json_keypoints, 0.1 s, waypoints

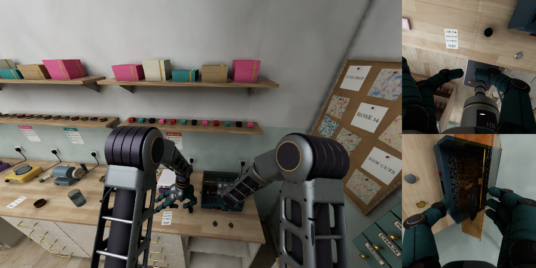R 716 -102 240, 63 0 -78, 78 0 63, 106, tips 0 -69 232, 37 66 234, 0 66 235, -37 66 234. L 586 196 224, -3 12 -99, 18 -98 -13, 28, tips 0 30 208, 37 -164 207, 0 -27 211, -37 -164 207. Camera 67 9 1117, 86 8 -51, 9 -100 0
{"right": {"points": [640.1, -102.0, 333.3, 666.9, -102.1, 200.4, 764.7, -102.3, 280.0], "thumb": [0.0, -68.6, 231.9], "index": [36.8, 66.1, 234.4], "middle": [0.0, 65.9, 234.8], "ring": [-36.8, 66.2, 234.4]}, "left": {"points": [589.6, 181.6, 342.9, 590.7, 172.8, 220.8, 582.3, 219.9, 226.9], "thumb": [0.0, 29.7, 207.8], "index": [36.8, -164.0, 206.8], "middle": [0.0, -26.9, 211.1], "ring": [-36.8, -163.9, 207.0]}}

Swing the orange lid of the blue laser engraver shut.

{"right": {"points": [623.8, -102.2, 304.6, 653.3, -101.8, 172.4, 749.3, -102.5, 253.5], "thumb": [0.0, -69.0, 231.9], "index": [36.9, 65.5, 234.4], "middle": [0.0, 65.5, 234.4], "ring": [-36.9, 65.5, 234.4]}, "left": {"points": [589.3, 183.3, 342.7, 590.2, 173.1, 220.8, 581.8, 220.3, 226.3], "thumb": [0.0, 29.6, 207.9], "index": [36.9, -164.2, 207.2], "middle": [0.0, -27.0, 211.0], "ring": [-36.9, -163.9, 207.1]}}
